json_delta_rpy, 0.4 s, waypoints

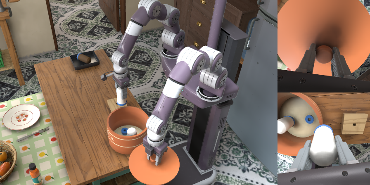R 428 -61 249, -1 -1 -100, 11 -99 1, 49. L 446 360 216, -1 0 -100, -41 91 0, 35. Base. Camera 846 1042 1290, -32 -68 -66, -91 42 1

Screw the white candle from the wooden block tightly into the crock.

{"right": {"position": {"x": 10.9, "y": 62.8, "z": -5.4}, "rotation": {"roll": 0.4, "pitch": -0.3, "yaw": 8.6}, "grip": 0.42}, "left": {"position": {"x": -0.5, "y": 0.0, "z": 2.4}, "grip": 0.00}}
